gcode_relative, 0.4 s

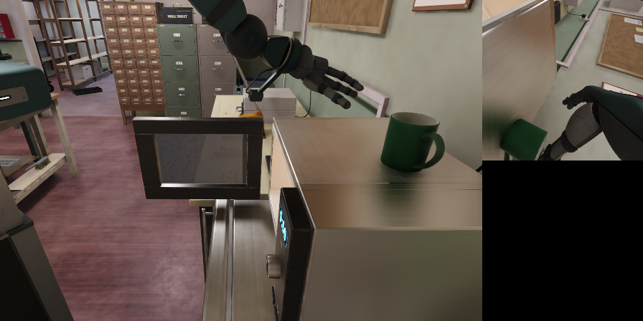R 620 530 1259, 89 8 -46, -9 100 0, 96, tips 15 -12 123, 21 106 124, 4 106 125. Camera 741 -56 1399, -48 75 -46, 84 55 1

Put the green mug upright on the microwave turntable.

G91 G1 X18.8 Y0.6 Z-7.5 A-0.1 B-0.1 C-1.2 S96.0
